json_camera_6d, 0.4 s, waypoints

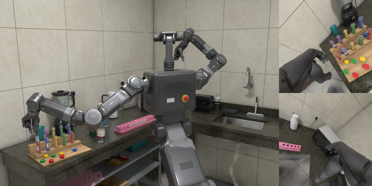R 313 -267 2047, 2 98 20, -40 -17 90, 96, tips 15 -12 123, 21 106 124, 4 106 125, -13 107 122, -28 104 102. L -587 217 1444, 2 98 20, 67 13 -73, 40, tips 15 -19 124, 24 -74 125, 6 -75 126, -10 -40 66, -21 -39 59. Base. Camera 681, -1 -98 -19
{"right": {"position": [0.313, -0.267, 2.047], "rotation": [-0.916, 0.092, -0.390, -0.401, -0.173, 0.900], "gripper": 0.096, "thumb": [0.015, -0.012, 0.123], "index": [0.021, 0.106, 0.124], "middle": [0.004, 0.106, 0.125], "ring": [-0.013, 0.107, 0.122], "little": [-0.028, 0.104, 0.102]}, "left": {"position": [-0.587, 0.217, 1.444], "rotation": [0.741, -0.144, 0.655, 0.671, 0.134, -0.729], "gripper": 0.040, "thumb": [0.015, -0.019, 0.124], "index": [0.024, -0.074, 0.125], "middle": [0.006, -0.075, 0.126], "ring": [-0.010, -0.040, 0.066], "little": [-0.021, -0.039, 0.059]}, "base": [0.000, 0.000, 0.000]}

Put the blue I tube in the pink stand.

{"right": {"position": [0.322, -0.267, 2.047], "rotation": [-0.916, 0.093, -0.390, -0.400, -0.171, 0.900], "gripper": 0.096, "thumb": [0.015, -0.012, 0.123], "index": [0.021, 0.106, 0.124], "middle": [0.004, 0.106, 0.125], "ring": [-0.013, 0.107, 0.122], "little": [-0.028, 0.104, 0.102]}, "left": {"position": [-0.587, 0.272, 1.452], "rotation": [0.739, -0.142, 0.659, 0.674, 0.138, -0.726], "gripper": 0.040, "thumb": [0.015, -0.019, 0.124], "index": [0.024, -0.075, 0.125], "middle": [0.006, -0.075, 0.126], "ring": [-0.010, -0.040, 0.067], "little": [-0.021, -0.039, 0.059]}, "base": [0.000, 0.000, -0.001]}
